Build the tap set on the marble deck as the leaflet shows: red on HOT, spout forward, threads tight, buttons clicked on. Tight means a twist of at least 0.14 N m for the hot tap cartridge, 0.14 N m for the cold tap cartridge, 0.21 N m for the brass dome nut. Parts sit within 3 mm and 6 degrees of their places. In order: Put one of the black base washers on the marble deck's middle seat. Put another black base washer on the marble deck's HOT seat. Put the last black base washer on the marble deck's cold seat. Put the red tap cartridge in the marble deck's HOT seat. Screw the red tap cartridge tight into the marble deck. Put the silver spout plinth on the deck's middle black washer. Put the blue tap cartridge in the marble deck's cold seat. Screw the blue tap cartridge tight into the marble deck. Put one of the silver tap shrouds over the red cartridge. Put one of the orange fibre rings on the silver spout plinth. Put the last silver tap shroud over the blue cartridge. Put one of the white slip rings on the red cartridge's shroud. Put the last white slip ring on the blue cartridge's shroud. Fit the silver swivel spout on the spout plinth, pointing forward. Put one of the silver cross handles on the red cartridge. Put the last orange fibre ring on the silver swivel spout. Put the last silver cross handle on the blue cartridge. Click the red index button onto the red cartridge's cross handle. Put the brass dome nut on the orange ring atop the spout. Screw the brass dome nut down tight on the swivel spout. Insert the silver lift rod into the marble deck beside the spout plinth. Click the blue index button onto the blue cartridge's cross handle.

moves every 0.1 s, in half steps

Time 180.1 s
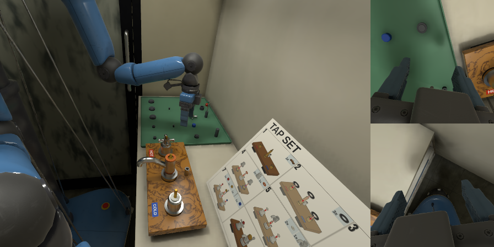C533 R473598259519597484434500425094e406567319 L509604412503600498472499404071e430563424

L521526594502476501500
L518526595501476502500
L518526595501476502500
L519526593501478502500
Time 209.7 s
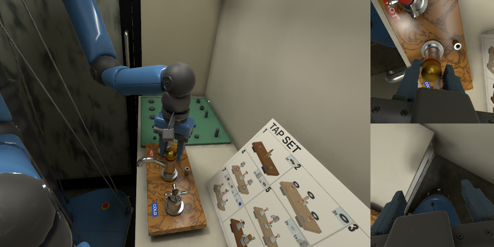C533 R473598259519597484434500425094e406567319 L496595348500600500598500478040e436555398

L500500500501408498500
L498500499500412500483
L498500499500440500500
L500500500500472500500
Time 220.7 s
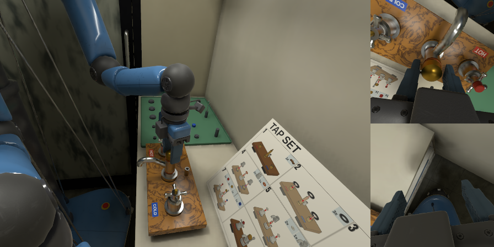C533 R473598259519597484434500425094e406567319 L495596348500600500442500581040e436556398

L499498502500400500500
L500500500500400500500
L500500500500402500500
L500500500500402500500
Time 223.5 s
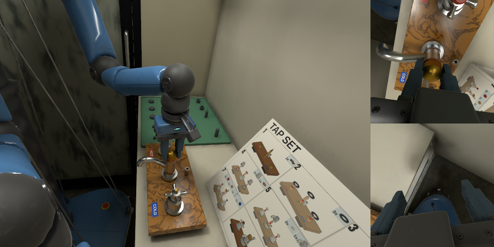C533 R473598259519597484434500425094e406567319 L495596348500600500594500535031e436556398

L499500502500604500500
L499500502500608500490
L500500500500610500500
L499500502499608502500
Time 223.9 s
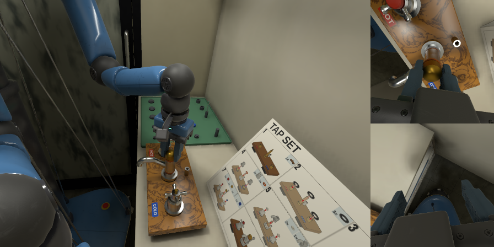C533 R473598259519597484434500425094e406567319 L496596348500600500590500457031e436556398

L499500502499608502500
L499500502500608500500
L499500502500608500500
L499500502500608500500
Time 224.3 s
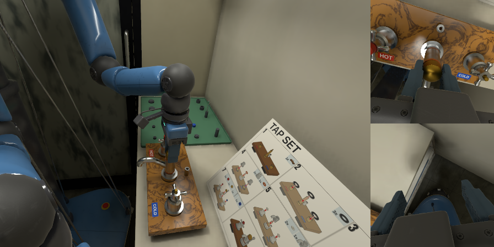C533 R473598259519597484434500425094e406567319 L496596348500600500519500402030e436556399

L499500502500608500500
L499500502500608500500
L499500502500608500500
L499500502502608501500
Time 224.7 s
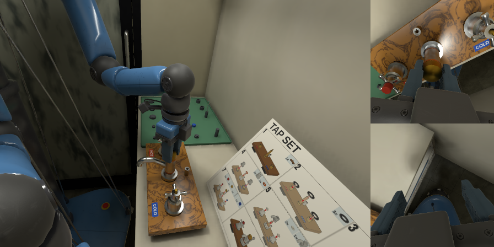C533 R473598259519597484434500425094e406567319 L496596348500600500441500420030e436556399

L499500502502608501500
L499500502500608500500
L499500502500608500500
L499500502500608500500
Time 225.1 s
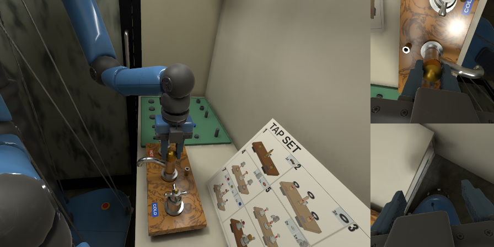C533 R473598259519597484434500425094e406567319 L495596348500600500402500479030e436556398

L499500502500610500500
L499500502500610500500
L501500502500608500500
L501500502500608500500
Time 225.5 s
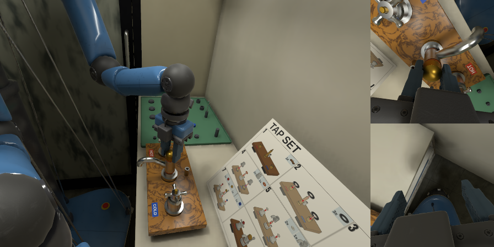C533 R473598259519597484434500425094e406567319 L495596348500600500426500567030e436556398

L501500502500608500500
L501500502500608500500
L501500502500608500500
L501500502500600500500
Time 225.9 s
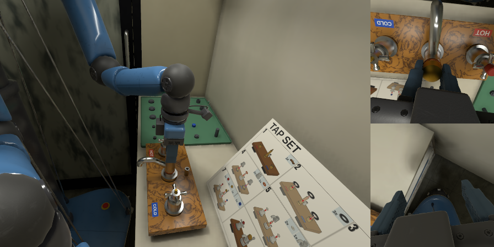C533 R473598259519597484434500425094e406567319 L495596348500600500499500600030e436556398

L501500502500562500500
hold
hold
L501500502500500500500
hold
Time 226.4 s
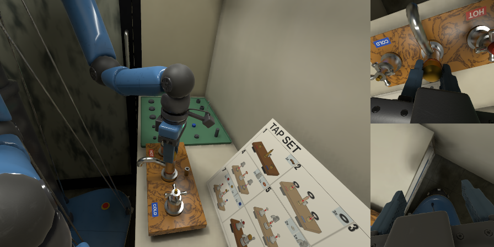C533 R473598259519597484434500425094e406567319 L495596348500600500527500596030e436556398

hold
L500500500500500500500
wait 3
L501500502500500500510
L501500502500494500500
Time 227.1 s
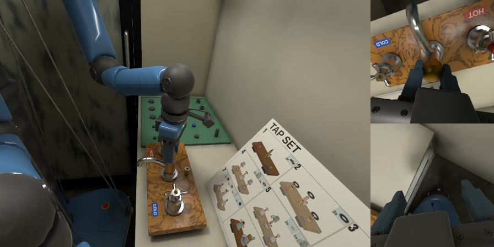C533 R473598259519597484434500425094e406567319 L495596348500600500528500596030e436556398

L501500502500456500500
L501500502500418500500
L500500500500402500500
L500498500500400500500
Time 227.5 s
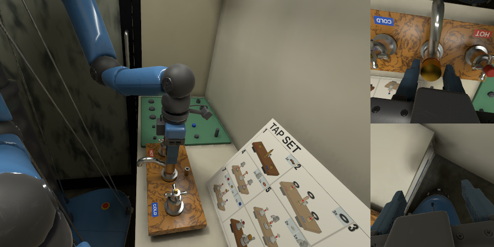C533 R473598259519597484434500425094e406567319 L496596348500600500486500599040e436556399

L498498499500400500500
L498500499500400500500
L500500500500402500500
L500500500500402500500
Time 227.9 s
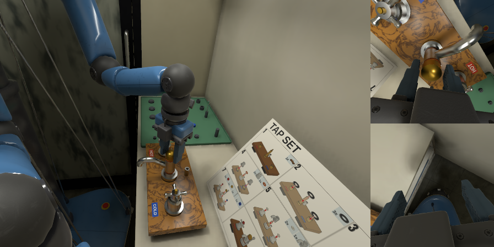C533 R473598259519597484434500425094e406567319 L495596348500600500421500561040e436556399

L500498500500400500500
L500498500502400501500
L500500500502400501500
L500500500500402500500
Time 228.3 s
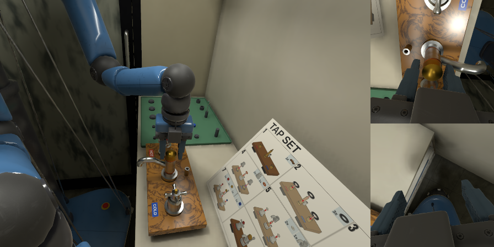C533 R473598259519597484434500425094e406567319 L496596348500600500401500489040e436556398

L500500500500402500500
L500500500500400500500
L500500500500400500500
L500500500500402500500
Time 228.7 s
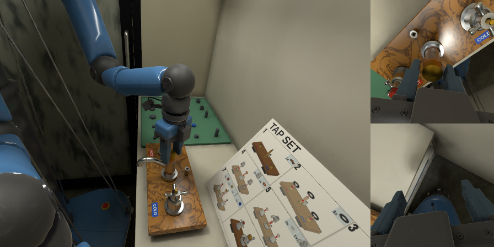C533 R473598259519597484434500425094e406567319 L496596348500600500436500423040e436556398

L500498500500402500500
L500498500501400498500
L500500500501400498500
L498500501500400500500
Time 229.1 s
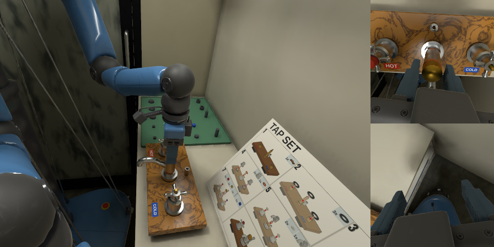C533 R473598259519597484434500425094e406567319 L496596348500600500507500400040e436556398

L498500501500400500500
L500500500500402500500
L500500500500402500500
L500498500500400500500
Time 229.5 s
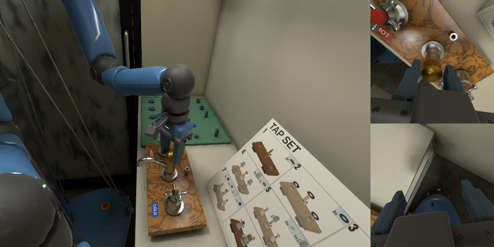C533 R473598259519597484434500425094e406567319 L495596348500600500580500440040e436556398

L500498500500400500500
L500500500501400498500
L500500500501400498500
L500500500498408499482
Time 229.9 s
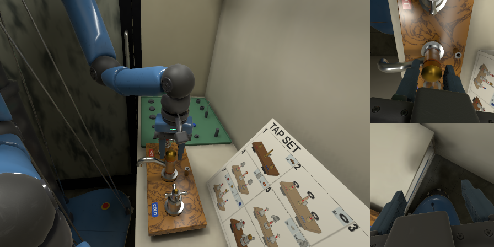C533 R473598259519597484434500425094e406567319 L496596348500600501600500503040e436556398

L500500500498436499500
L499500502500468500500
hold
L500498500500508500500
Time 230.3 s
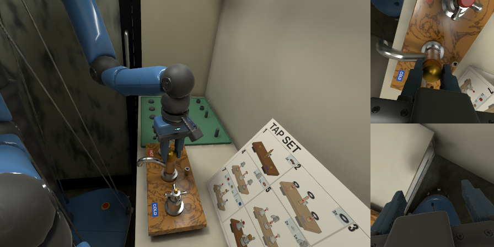C533 R473598259519597484434500425094e406567319 L495596348500600500591500542031e436556399

L500498500500548500500
L500498500500588500500
L500498500500606500500
L500498500500608500500
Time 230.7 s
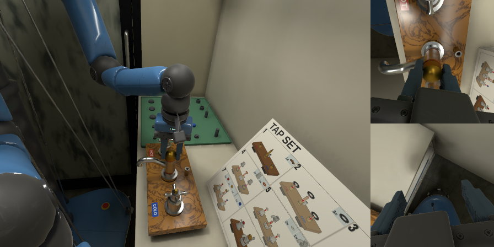C533 R473598259519597484434500425094e406567319 L495596348500600500599500487031e436556399

L500498500500608500500
L500498500500608500500
L500498500500608500500
L498498499500608500500
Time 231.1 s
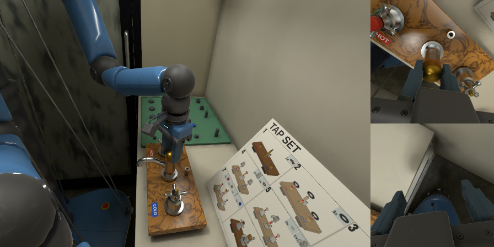C533 R473598259519597484434500425094e406567319 L496596348500600500558500418031e436556398

L498498501500608500500
L498498501500610500500
L498498501500610500500
L498498501500608500500
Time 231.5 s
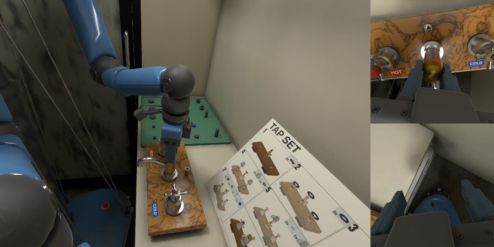C533 R473598259519597484434500425094e406567319 L496597348500600500478500403031e436556398

L498498501500608500500
L499498502500608500500
L499498504500608500500
L499498504500608500500
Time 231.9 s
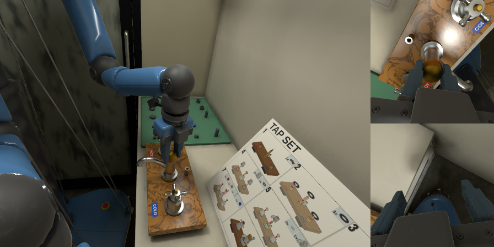C533 R473598259519597484434500425094e406567319 L496597348500600500413500451031e436556398

L499498504500608500500
L499498504502608501500
L499498504502608501500
L501498504500608500500
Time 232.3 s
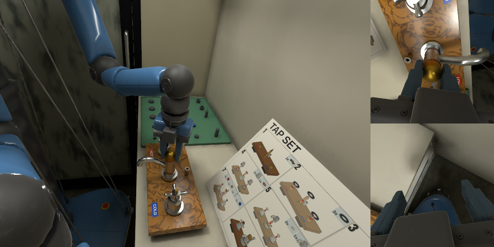C533 R473598259519597484434500425094e406567319 L495597348500600500405500531031e436556398

L501498504500608500500
L501498504500608500500
L501498502502608501500
L501498502500608500500
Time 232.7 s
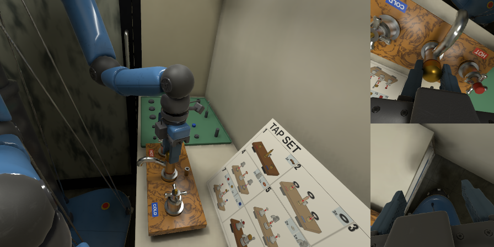C533 R473598259519597484434500425094e406567319 L495597348500600500459500591031e436556399

L501498502500608500500
L501498502500600500500
L501498502500562500500
L501498502500522500500
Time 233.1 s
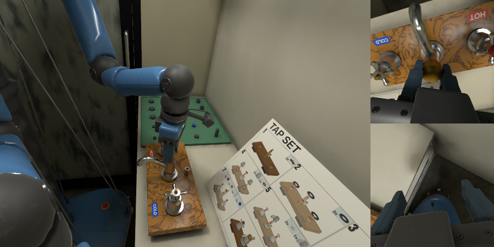C533 R473598259519597484434500425094e406567319 L495597348500600500525500597031e436556399

hold
hold
L502498501500500500510
L502498501500494500509
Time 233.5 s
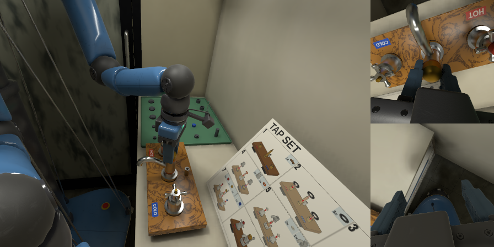C533 R473598259519597484434500425094e406567319 L495597348500600500527500596031e436556399

L502498501500456500500
L501500502500416500500
L499500502500402500500
L500500500500400500500
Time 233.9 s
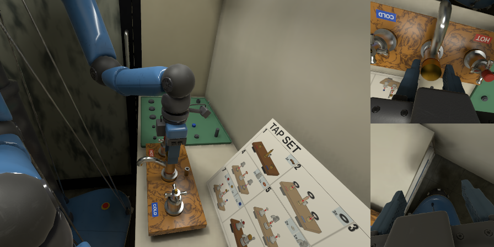C533 R473598259519597484434500425094e406567319 L496597348500600500476500597040e436556399

L498500499500400500500
L498500499500400500500
L500500500502402501500
L500500500502402501500
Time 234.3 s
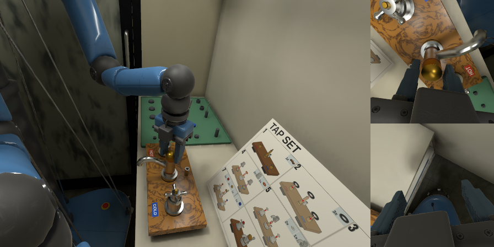C533 R473598259519597484434500425094e406567319 L496597348500600500416500554040e436556399

L500498500500400500500
L500498500500400500500
L500500500500400500500
L500500500500400500500
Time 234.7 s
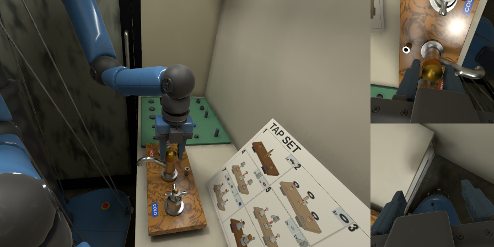C533 R473598259519597484434500425094e406567319 L496597348500600500404500471040e436556398

L499500502500402500500
L499500502500402500500
L500500500500400500500
L500498500500400500500
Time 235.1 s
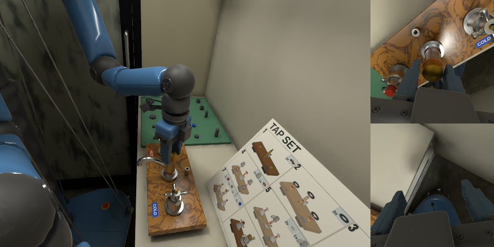C533 R473598259519597484434500425094e406567319 L496597348500600500443500418040e436556399

L500498500500402500500
L500500500500402500500
L498500499500400500500
L498500499500400500500
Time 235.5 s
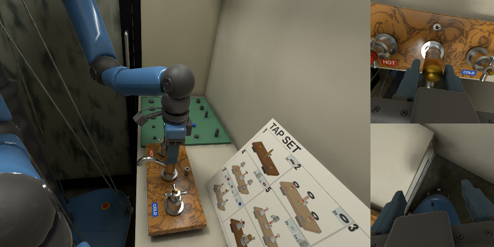C533 R473598259519597484434500425094e406567319 L495597348500600500525500403040e436556399

L500500500500400500500
L500500500500402500500
L500498500500402500500
L500498500500400500500
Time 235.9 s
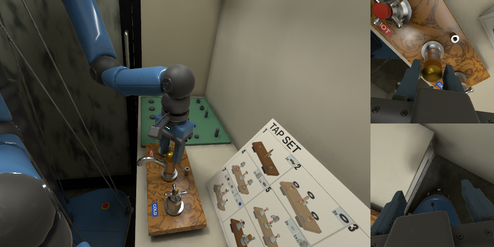C533 R473598259519597484434500425094e406567319 L496597348500600500585500447040e436556399

L500500500500400500500
L500500500500400500500
L499500502501400498500
L499500502501408498483
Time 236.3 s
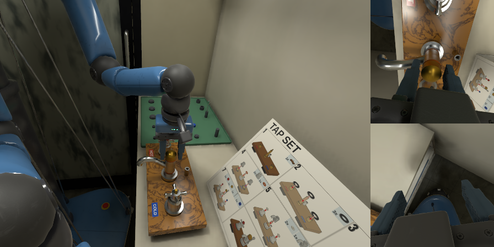C533 R473598259519597484434500425094e406567319 L496597348500600500598500521040e436556399

L498500499500438500500
L500498500500468500500
L500498500
L500500500500506500500
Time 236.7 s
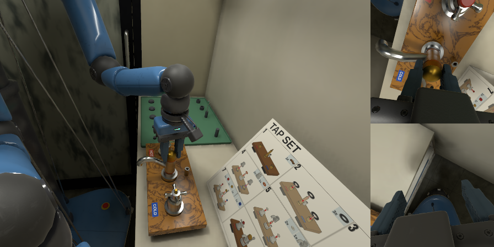C533 R473598259519597484434500425094e406567319 L495597348500600500591500541031e436556399

L500500500500546500500
L500500500500584500500
L500500500500598500500
L500500500500600500500
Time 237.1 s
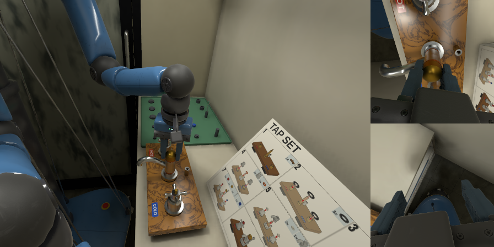C533 R473598259519597484434500425094e406567319 L495597348500600500600500491031e436556399

L500500500500602500500
L500500500500602500500
L500500500500602500500
L500500500500602500500
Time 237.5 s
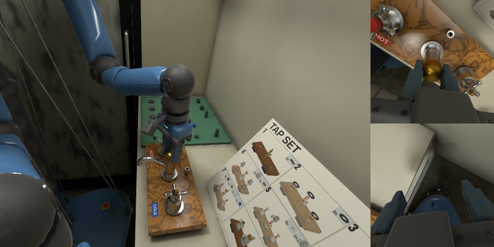C533 R473598259519597484434500425094e406567319 L496597348500600500556500417031e436556399

L498500501500602500500
L498500501500602500500
L498500501500602500500
L498500501500602500500
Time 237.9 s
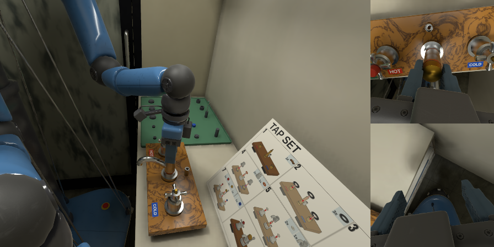C533 R473598259519597484434500425094e406567319 L496597348500600500481500402031e436556399

L498500501500602500500
L499500502500602500500
L499500502500602500500
L499500504500602500500
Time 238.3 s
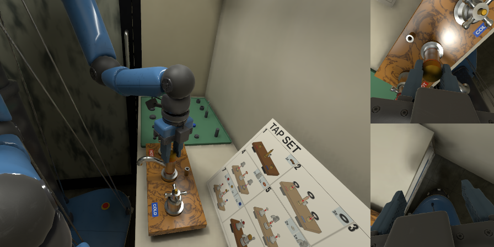C533 R473598259519597484434500425094e406567319 L496597348500600500418500443031e436556398

L499500504500602500500
L499500504500594500500
L499500504500558500500
L499500504500520500500
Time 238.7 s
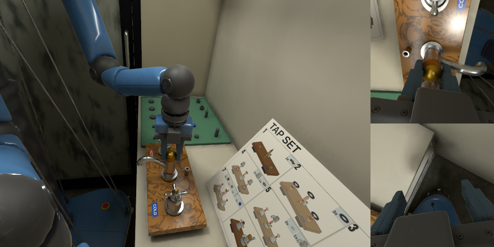C533 R473598259519597484434500425094e406567319 L495597348500600500400500494031e436556398

hold
hold
L499500502
hold
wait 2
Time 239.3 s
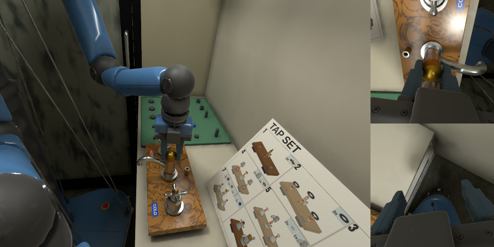C533 R473598259519597484434500425094e406567319 L495597348500600500400500495031e436556398

L499500502500502500510
L501500504500496500509
L501500504500456500500
L499500502500414500500
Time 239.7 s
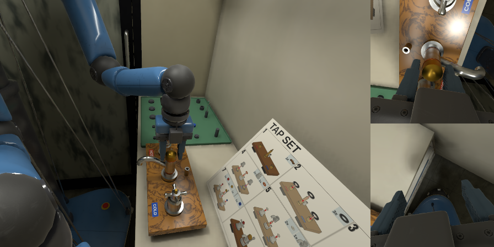C533 R473598259519597484434500425094e406567319 L496597348500600500404500472040e436556399

L500498500500400500500
L500498500500398500500
L500500500500398500500
L500500500500398500500
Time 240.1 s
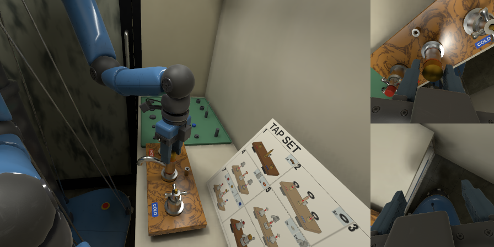C533 R473598259519597484434500425094e406567319 L496597348500600500443500418040e436556399

L500500500500398500500
L500498500500398500500
L500500500500398500500
L500500500500404500478
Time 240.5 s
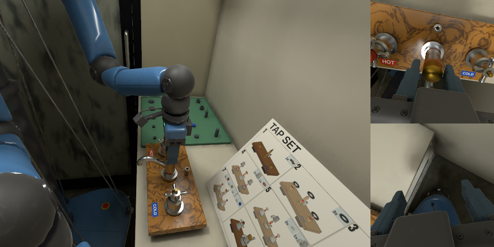C533 R473598259519597484434500425094e406567319 L496597348500600500527500404040e436556399

L498500499500434500500
L498498499500468500500
hold
L500500500500508500500
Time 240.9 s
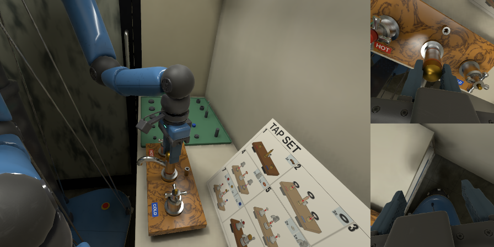C533 R473598259519597484434500425094e406567319 L496597348500600500548500413031e436556399

L499500502500546500500
L499500502500582500500
L499500502500598500500
L499500502500602500500
